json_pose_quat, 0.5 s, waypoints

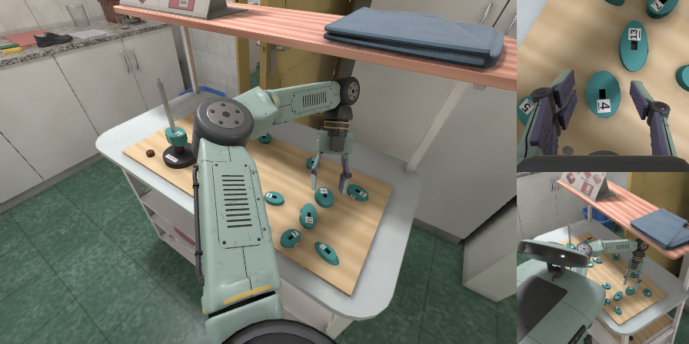R 706 -72 69, -51 -5 -86, -10 99 0, 66. Base. Head 13 44. Camera 236 18 537, 71 16 -69, 22 -97 0
{"arm": {"position": [0.706, -0.072, 0.069], "rotation": [0.267, 0.048, -0.962, 0.014], "gripper": 0.066}, "base": [0.000, 0.000, 0.000], "head": [0.226, 0.762]}

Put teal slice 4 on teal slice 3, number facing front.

{"arm": {"position": [0.707, -0.071, 0.041], "rotation": [0.264, 0.053, -0.963, 0.014], "gripper": 0.059}}
